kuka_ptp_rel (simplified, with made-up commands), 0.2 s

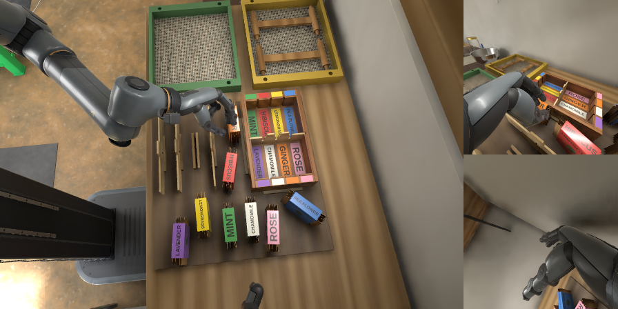R joints -18 7 -5 139 7 -39 102, 530 -241 336, 75 66 1, 64 -72 -26, 96, tips 17 -13 122, 29 106 124, 6 107 125, -18 107 121. L joints -6 32 -44 123 -28 -71 119, 485 133 125, 47 -38 -79, -64 -77 -2, 18, tips 16 -30 123, 25 -64 125, 6 -64 124, -13 -41 66. Torso joints 798. Camera 471 -153 722, 3 34 -94, 99 -10 0

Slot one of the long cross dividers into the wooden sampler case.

R: PTP_REL {A1 -0.03, A2 -0.02, A3 -0.02, A4 -0.06, A5 0.00, A6 0.08, A7 -0.03}
L: PTP_REL {A1 -5.38, A2 11.71, A3 1.62, A4 6.70, A5 6.87, A6 12.31, A7 -5.90}
